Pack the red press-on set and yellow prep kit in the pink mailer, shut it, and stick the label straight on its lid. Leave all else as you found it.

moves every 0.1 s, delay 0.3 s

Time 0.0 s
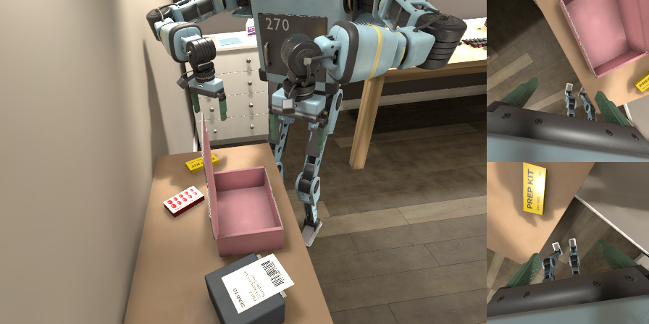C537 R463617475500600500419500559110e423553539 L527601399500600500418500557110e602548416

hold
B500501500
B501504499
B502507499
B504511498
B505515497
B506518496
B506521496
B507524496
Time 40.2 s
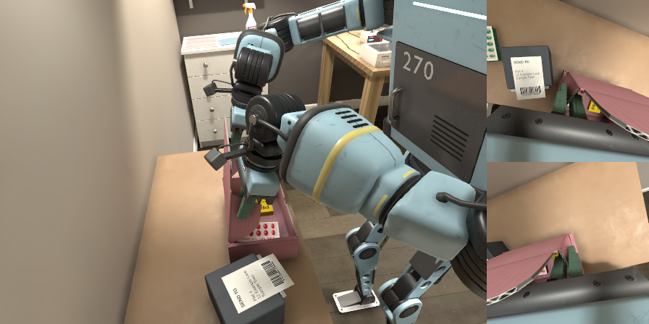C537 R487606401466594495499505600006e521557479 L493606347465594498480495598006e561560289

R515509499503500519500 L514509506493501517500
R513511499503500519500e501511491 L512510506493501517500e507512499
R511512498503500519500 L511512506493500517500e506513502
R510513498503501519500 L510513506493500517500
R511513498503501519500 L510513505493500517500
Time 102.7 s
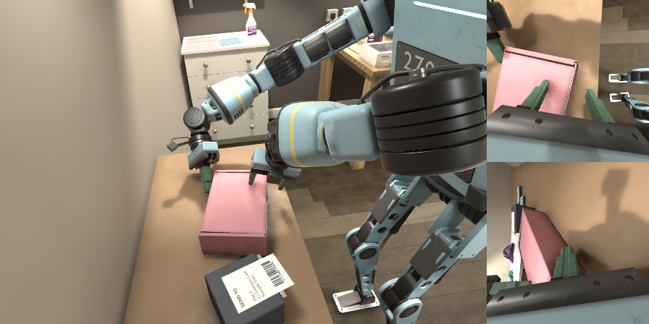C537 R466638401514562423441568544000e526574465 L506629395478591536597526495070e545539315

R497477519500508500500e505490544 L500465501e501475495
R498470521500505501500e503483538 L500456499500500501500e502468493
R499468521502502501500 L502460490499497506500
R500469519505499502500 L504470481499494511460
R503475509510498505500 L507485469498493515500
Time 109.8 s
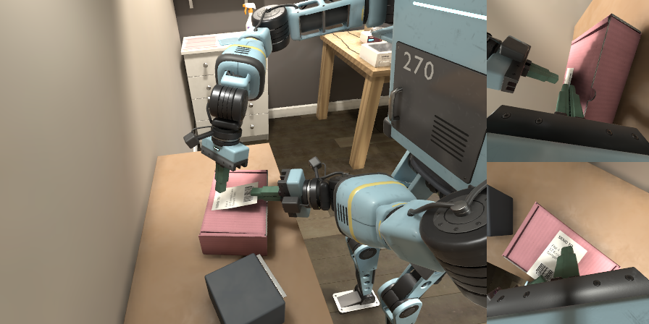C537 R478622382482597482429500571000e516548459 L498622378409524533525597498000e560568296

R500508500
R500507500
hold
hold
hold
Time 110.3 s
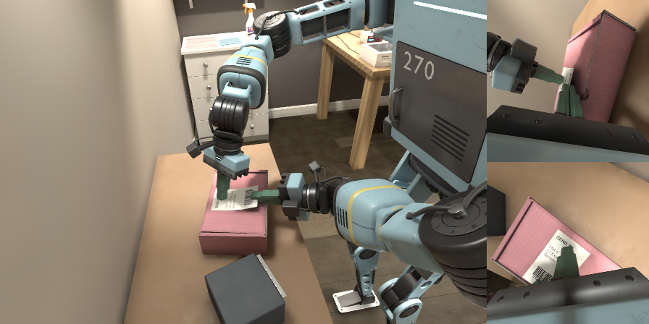C537 R478626382481596482429500571000e517550459 L498624378409524533525597498000e560568297

R500505500 L500499500500501500510
L500499500500501500509
hold
L502501500
L506499498
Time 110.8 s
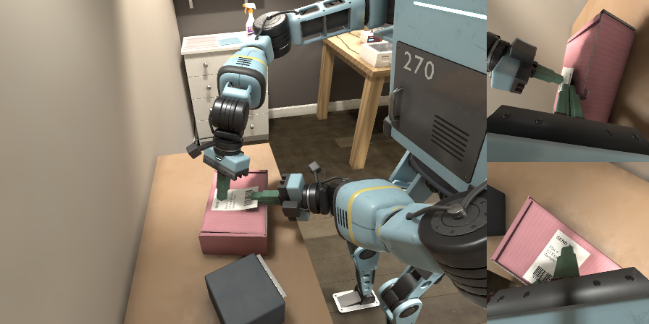C537 R478627382481597482429500571000e517550459 L497624378409524533525597498007e560568297

L511498496
L513496494
L514494494
L517492493e505496490
R500504500 L520492492e506495489
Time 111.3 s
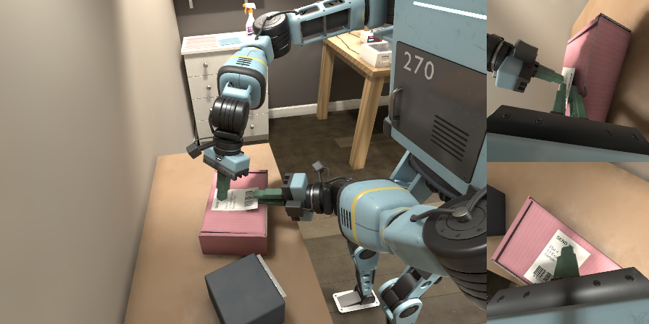C537 R478626382481597482429500571000e517550459 L501623377409525534525597498009e562568294

R501498500 L518493493e506497490
R504492500 L514495494e505499492
R513491499e498491505 L507496497
R521495499
R521502499
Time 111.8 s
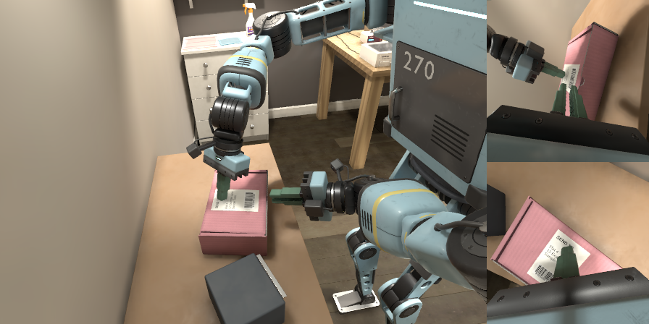C537 R478626382482597482429500571000e517549459 L511620373409525534526597498009e565566288

R515506499
R508509499
R503510499 L500501500
R500507500
R500503500
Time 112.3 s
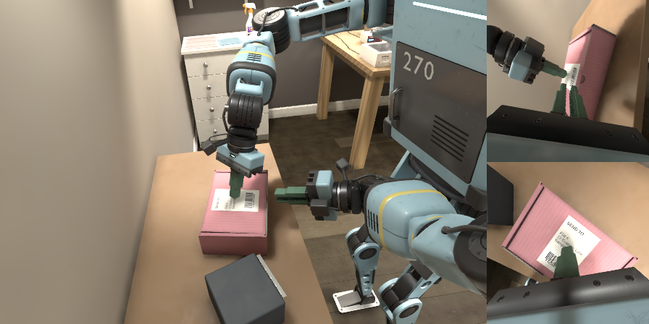C537 R487625381481597482429500571000e517549461 L512619373409524534525597498009e565566288

R501497500
R503492500
R512491499
R523496498
R522502499e500498501
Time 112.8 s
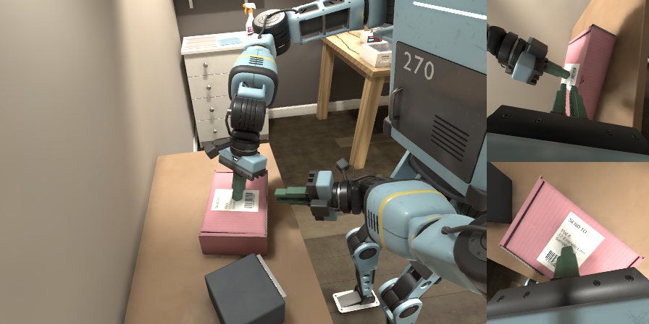C537 R488626381482597482429500571000e516548461 L512619373409525534525597498009e565566288

R514506499
R507508499
R503510500
R500507500
hold
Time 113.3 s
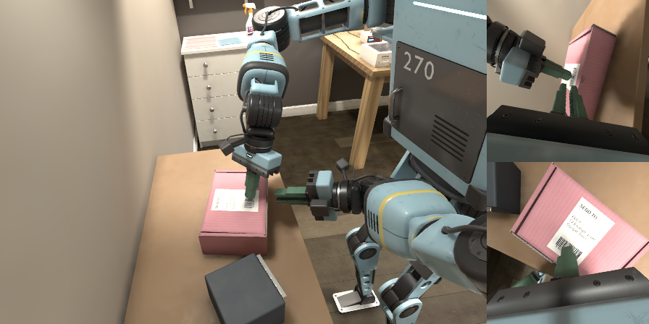C537 R496626380481597482429500571000e517548462 L512619373409524534525597498009e565566288

hold
hold
hold
R500495500 L499495493500500500532
R500485501500500500540 L498489484
R500473504 L497482474
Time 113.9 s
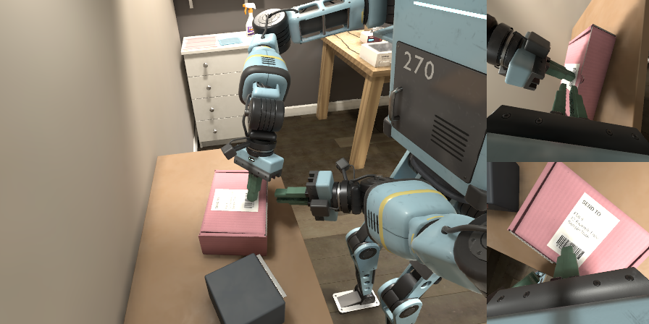C537 R497627380482597482429500571000e517549462 L512619373409525534525597498009e565566288

R502467510 L498478467e514475472
R504466520 L498477465e517473471
R505469531 L497479468e524480472
R506470536 L497482475e525490477
R507471535 L499488483
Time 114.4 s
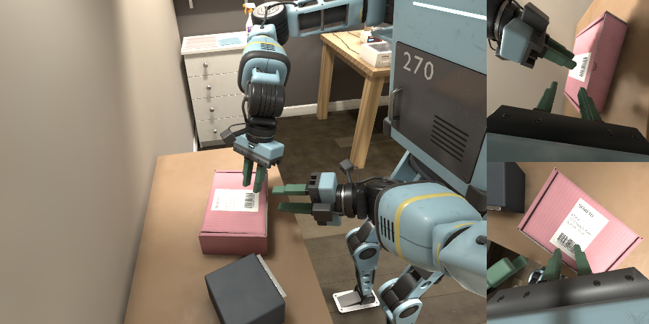C537 R497615383481596482429500571039e516542469 L511611361409525534525597498041e571556275

R506474534e509482534 L500496491
R505475530 L499498497
R504482523
R502488515
R501494507
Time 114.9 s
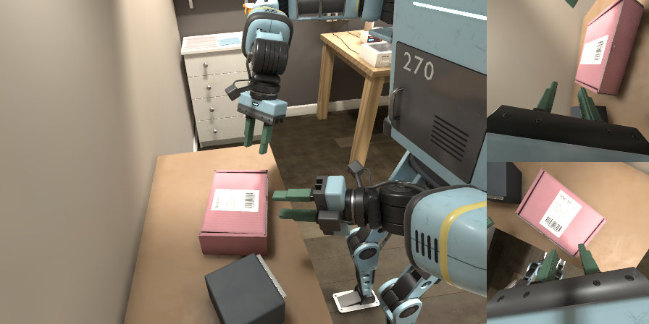C537 R501599402481596481429500571040e521532488 L510604351409525534525597498041e579552268

hold
hold
hold
hold
hold
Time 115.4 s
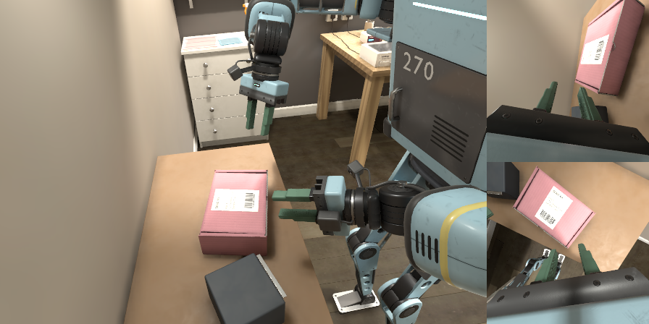C537 R502595407482597481429500571040e523530492 L510604351409525534525597498041e579552268

hold
hold
hold
hold
hold
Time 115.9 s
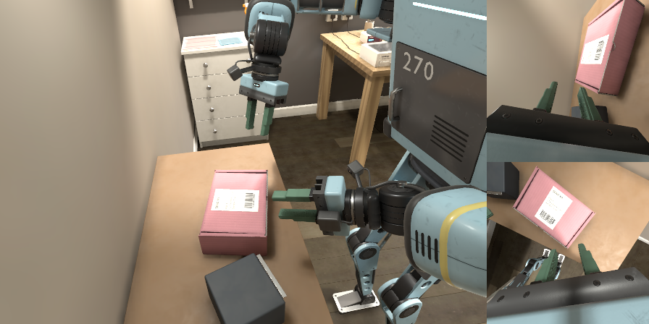C537 R502595407482597482429500571040e523530492 L510604351409525534525597498041e579552268

hold
hold
hold
hold
hold
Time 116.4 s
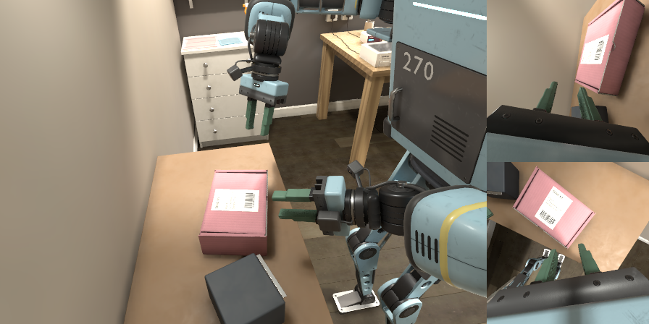C537 R502595407482597482429500571040e523530492 L510604351409525534525597498041e579552268

done
